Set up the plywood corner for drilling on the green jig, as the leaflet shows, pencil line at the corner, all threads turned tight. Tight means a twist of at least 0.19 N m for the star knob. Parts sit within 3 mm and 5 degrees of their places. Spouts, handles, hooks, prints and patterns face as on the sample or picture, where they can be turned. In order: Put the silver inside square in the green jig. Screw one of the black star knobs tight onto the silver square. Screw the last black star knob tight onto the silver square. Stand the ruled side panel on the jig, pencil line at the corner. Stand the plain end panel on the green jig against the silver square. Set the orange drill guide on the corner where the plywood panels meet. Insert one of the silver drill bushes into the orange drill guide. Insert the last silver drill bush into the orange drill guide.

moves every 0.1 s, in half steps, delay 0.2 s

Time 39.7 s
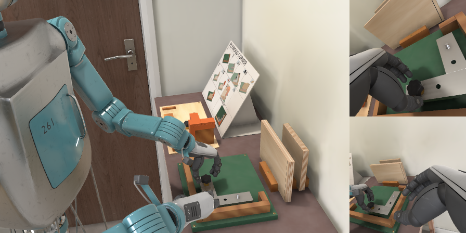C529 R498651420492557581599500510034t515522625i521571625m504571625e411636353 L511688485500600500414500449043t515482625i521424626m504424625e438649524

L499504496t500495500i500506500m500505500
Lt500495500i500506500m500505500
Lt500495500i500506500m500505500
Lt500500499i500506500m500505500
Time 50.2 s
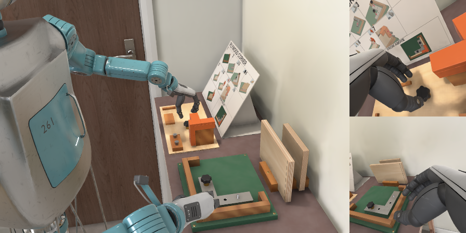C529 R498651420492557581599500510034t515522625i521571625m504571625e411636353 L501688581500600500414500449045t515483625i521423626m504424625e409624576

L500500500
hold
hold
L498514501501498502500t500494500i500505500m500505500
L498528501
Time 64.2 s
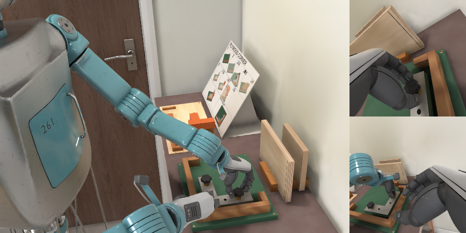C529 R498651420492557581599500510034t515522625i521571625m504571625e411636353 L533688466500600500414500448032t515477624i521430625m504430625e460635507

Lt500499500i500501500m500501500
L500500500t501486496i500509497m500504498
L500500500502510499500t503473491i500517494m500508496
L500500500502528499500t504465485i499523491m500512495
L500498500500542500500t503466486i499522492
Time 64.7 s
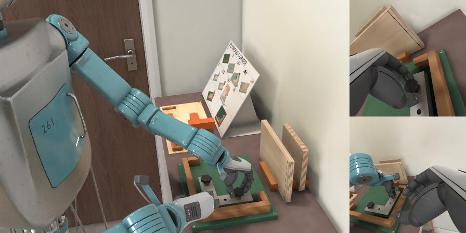C529 R498651420492557581599500510034t515522625i521571625m504571625e411636353 L533688466500600500414500449026t515474624i521433625m504433625e460636507

L503498500500548500500t502466486i499523491
L503498500499548498500i499524491
L502498499497548500500t499466486
L503498497498548501500
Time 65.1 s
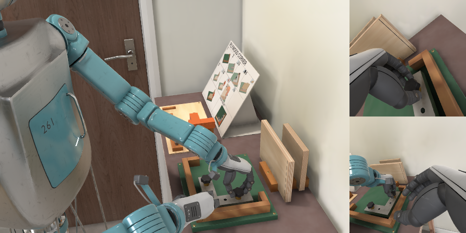C529 R498651420492557581599500510034t515522625i521571625m504571625e411636353 L533689467500600501403500476023t519473624i521433625m503436624e459637517

L503498497500550500500t496467486
L502498499499550498500e511484542
L502498496499550498500t493467486m502508497
L502498496500550500500
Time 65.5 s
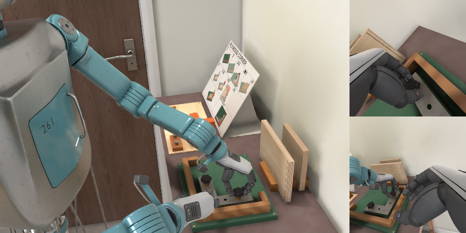C529 R498651420492557581599500510034t515522625i521571625m504571625e411636353 L533689467500600500401500510022t522472624i519433625m503437624e460635526

L502498496500550500500
L502498496498550501500t489467486
L501498494497550500500
L501498494499552498500t485468486i502525491m501506497
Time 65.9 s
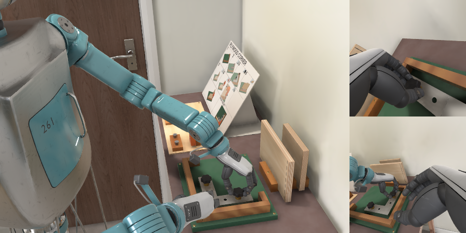C529 R498651420492557581599500510034t515522625i521571625m504571625e411636353 L533689467500600501410500543021t525472624i519433625m503438624e463631532

L501498494500552500500
L499498493498552501500t482468486
L498498494498552501500
L498498494500554500500t480467485i499524491
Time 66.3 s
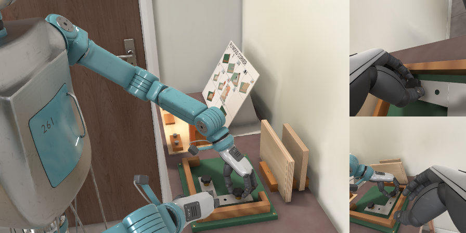C529 R498651420492557581599500510034t515522625i521571625m504571625e411636353 L533689467500600501429500571020t527471623i521434625m503439624e466627534

L498498494500554500500
L496498495498554501500
L495498494498556501500
L495498494500552500500
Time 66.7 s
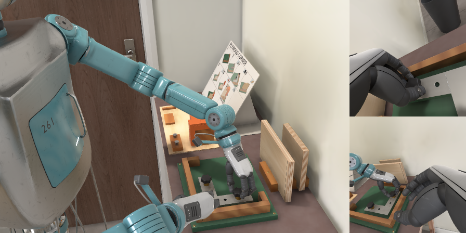C529 R498651420492557581599500510034t515522625i521571625m504571625e411636353 L533689467501600501457500590018t530470623i520433625m503440623e470623531

L494498492500548500500t477470486i500526490m502503498
L492496493501542502500
L492496493500536503500i502527489
L492496493500532503500t474473487i504528488
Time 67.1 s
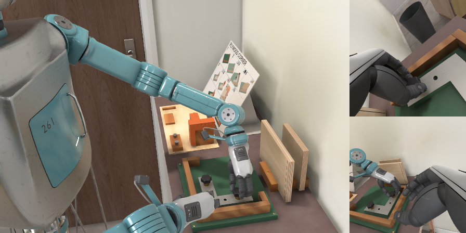C529 R498651420492557581599500510034t515522625i521571625m504571625e411636353 L534689467501600500486500599014t534467622i517433625m503442623e473621523

L491496495501528502500
L491496495501522502500i504526490
L489496496500520503500
L489494496500516503500
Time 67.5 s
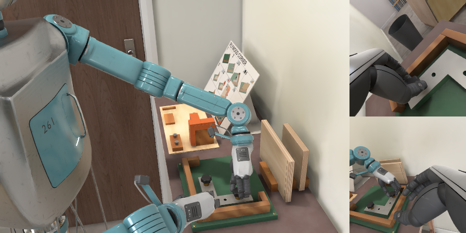C529 R498651420492557581599500510034t515522625i521571625m504571625e411636353 L534689467501600500502500600011t537465621i516434624m504444622e476618516

Lt472474488m501499500
hold
hold
Lt488485495i503514496
Lt500501500i500501500m500500499
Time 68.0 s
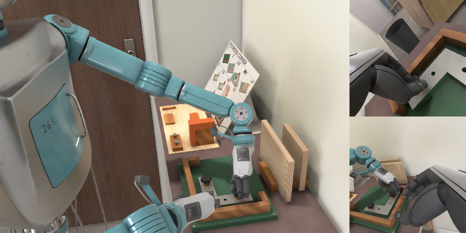C529 R498651420492557581599500510034t515522625i521571625m504571625e411636353 L534689467502600499505501600011t538465621i517434625m504444622e476617515

L487492497i500499500m500499500
Lt498502500i500498500m500498500
L487492497t498502500i500498500m500497500
Lt498503501i500498500m500496500
L489494496t492513503i501492500m500486501
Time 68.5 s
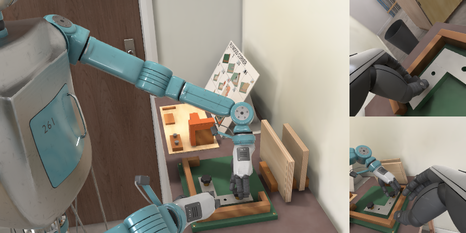C529 R499651420492557581599500510034t515522625i521571625m504571625e411636353 L534688467502600500508500600014t540466620i516431625m504443623e477616514

L491494495500504503500t482518503i502487499m501482501
L493498498t484513503i502491500m501479501
Lt487506501i503498500m501491501
Lt492501501i503503501m500499501
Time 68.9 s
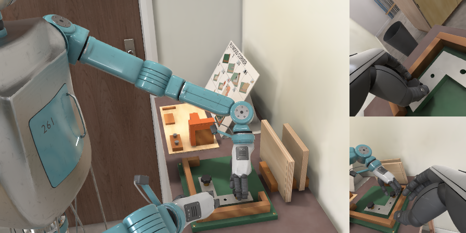C529 R498651420492557581599500510034t515522625i521571625m504571625e411636353 L533687466501600500510500600041t527480624i518420625m504427624e477616514

Lt494500500i502505501m500503501
L500496500i501503500
L500478500
L501460502502498499500t499500500
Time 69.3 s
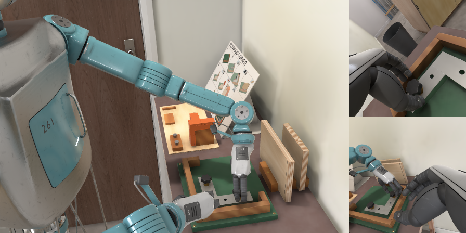C529 R498651420492557581599500510034t515522625i521571625m504571625e411636353 L533688466500600500510500599045t517483625i521423626m504423625e477616514

L505448506497492493500
L509446511491486486500
L512460518486480480500e478512584
L514476520484476477500
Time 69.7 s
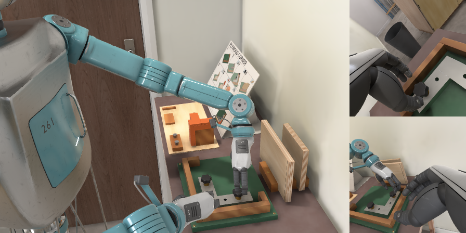C529 R498651420492557582599500510034t515522625i521571625m504571625e411636353 L534679467504600498506501600045t515483624i521423625m504423625e475617526

L514486520484476477500
L514486517484476477500
L515486516484476477500
L517486517483476475500
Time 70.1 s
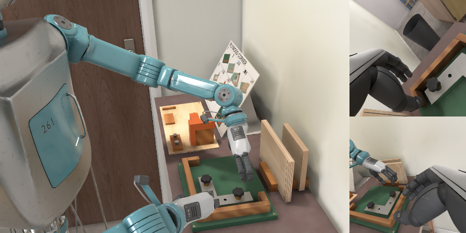C529 R498651420492557581599500510034t515522625i521571625m504571625e411636353 L537674471521597490490512599045t515483624i521423625m504423625e469621541

L516488520484476474500
L515488519485474476500
L515486519485474479500
L518486519483472483500
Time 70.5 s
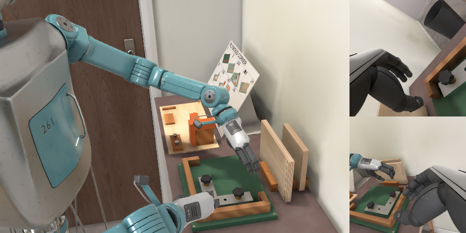C529 R498651420492557581599500510034t515522625i521571625m504571625e411636353 L542670475540590485476527593045t515483624i521423625m504423625e462625548

L519486518483472485500
L519484518483470488500
L521482519481468492500
L522482521480468498500
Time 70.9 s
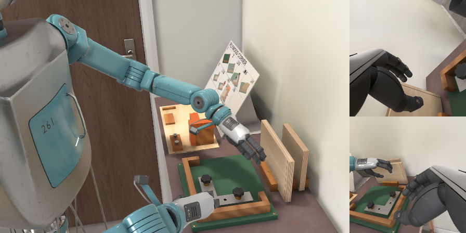C529 R498651420492557581599500510034t515522625i521571625m504571625e411636353 L546667478554583484462541583045t515483624i521423625m504423625e455630550

L523484522483468504500
L524484520482470510500
L522484518483472514500
L522484518481472518500
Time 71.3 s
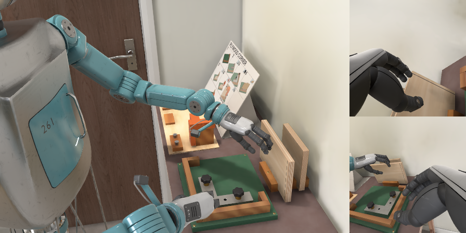C529 R498651420492557581599500510034t515522625i521571625m504571625e411636353 L551663483557581485444551565045t515483624i521423625m504423625e449638543

L519484518481474521500
L518486516482476522500
L520486515483478524500
L520486515485480525500
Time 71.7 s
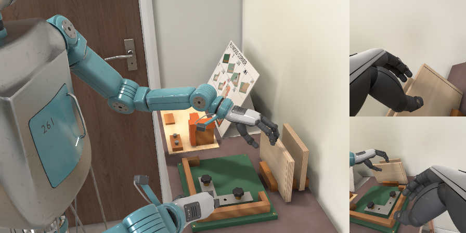C529 R498651420492557581599500510034t515522625i521571625m504571625e411636353 L555660487548586484426550546045t515483624i521423625m504423625e450640535

L520486515483480527500
L519488513482480525500
L517488515482480525500
L518486516482480525500
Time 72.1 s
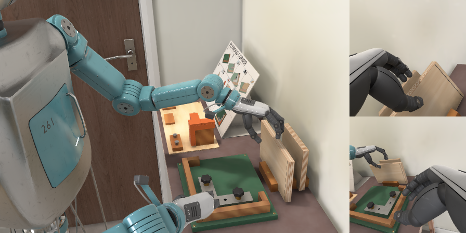C529 R498651420492557581599500510034t515522625i521571625m504571625e411636353 L558657489534592479412539527045t515483624i521423625m504423625e456638530

L518486516483480527500
L518488516485480525500
L518488516485480525500
L518490516482480525500
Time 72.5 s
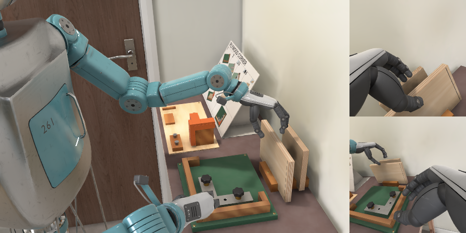C529 R498651420492557581599500510034t515522625i521571625m504571625e411636353 L562655493520594471403524510045t515483624i521423625m504423625e462633527

L518498516482480525500
L517510515485482523500
L510526510491488515500
L505536503495494507500
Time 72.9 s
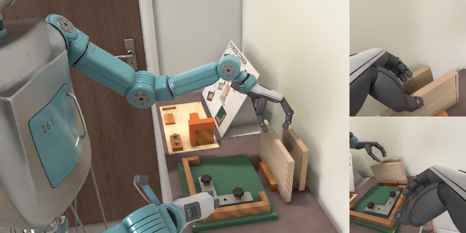C529 R498651420492557581599500510034t515522625i521571625m504571625e411636353 L565654495508592461400505493045t515483624i521423625m504423625e468627524

L500528500
hold
hold
hold
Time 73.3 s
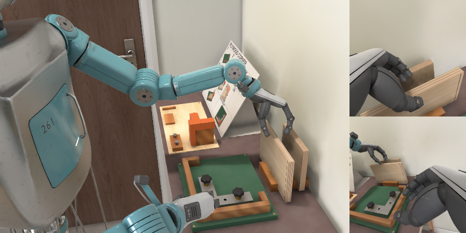C529 R498651420492557581599500510034t515522625i521571625m504571625e411636353 L566659496505590458401500489045t515483624i521423625m504423625e468627524

L503512500t500495500i500505500m500505500
L504526502
L503532500t500495500m500505500
L500532500t500496500i500504500m500505500
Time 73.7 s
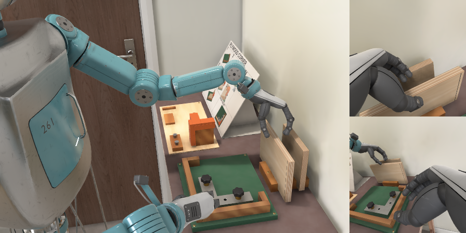C529 R498651420492557581599500510034t515522625i521571625m504571625e411636353 L566661496505591458401500489040t515481624i521426625m504426625e468627523

L500526500t500496500i500504500m500505500
L500518500501500502500t500496500i500504500m500505500
L500508500t500496500i500504500m500505500
Lt500495500i500504500m500505500
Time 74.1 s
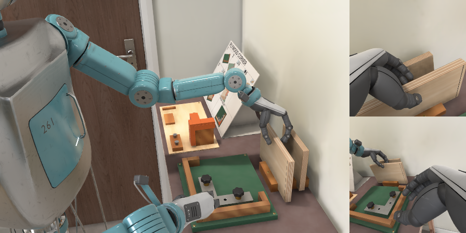C529 R498651420492557581599500510034t515522625i521571625m504571625e411636353 L566667496505591458401500489029t516476625i521431625m504432625e468628523

Lt500495500i500504500m500505500
Lt499495500i500504500m500505500
Lt499495500i500504500m500505500
Lt499500500i500504500m500501500
